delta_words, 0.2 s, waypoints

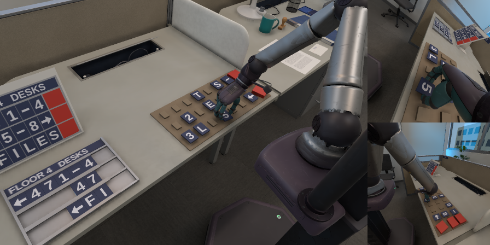R 252 769 801, 0 100 0, -86 0 -52, 39, tips 15 21 124, 24 74 125, 6 74 125, -10 40 64, -21 39 57. Base. Camera 794, 7 72 69, 99 -10 0

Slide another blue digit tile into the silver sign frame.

R left 1 up 6 close 15t502520495i499489498m500489497r500500495l501500496 B500500500
